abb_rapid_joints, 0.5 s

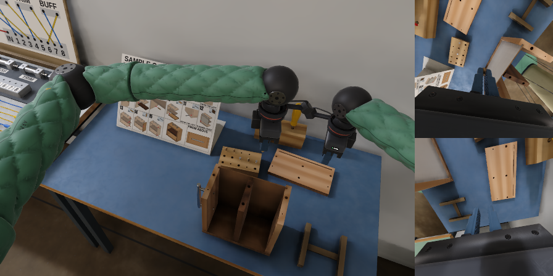R joints 87 49 -92 102 86 -86 144, 793 -249 231, 0 -1 -100, 100 -1 0, 18. L joints 83 22 -81 103 84 -98 5, 717 -76 293, 0 0 -100, -97 -25 0, 6. Torso joints 753. Base. Camera 180 -124 931, 60 24 -76, 38 -93 0
T_ROB_R: MoveAbsJ [87.1,48.7,-92.0,102.3,86.4,-86.4,144.2], vmax, fine, tool0;
T_ROB_R: g_MoveTo 18.2;
T_ROB_L: MoveAbsJ [82.8,21.7,-80.7,102.9,84.1,-97.7,4.6], vmax, fine, tool0;
T_ROB_L: g_MoveTo 6.2;
Set_torso [752.7];
Set_base [0.0,0.0,0.0];

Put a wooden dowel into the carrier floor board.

T_ROB_R: MoveAbsJ [87.3,48.6,-91.9,102.3,86.5,-86.7,144.2], vmax, fine, tool0;
T_ROB_L: MoveAbsJ [83.6,14.1,-81.8,107.0,85.3,-97.9,4.9], vmax, fine, tool0;
T_ROB_L: g_MoveTo 0.0;
Set_torso [748.9];
